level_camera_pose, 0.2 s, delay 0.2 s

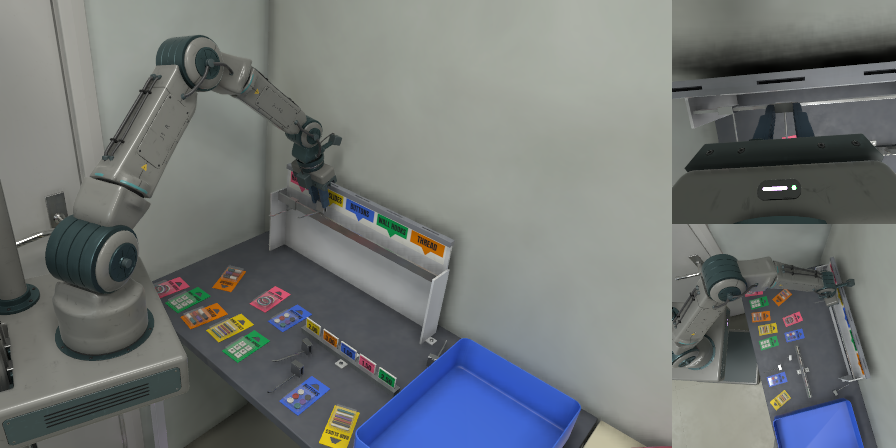R 13 674 1300, 23 94 25, 74 -1 -68, 25. Base. Camera 906, 4 50 87, 100 -8 0
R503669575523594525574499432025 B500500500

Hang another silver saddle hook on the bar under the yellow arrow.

R503671575523594525574500432000
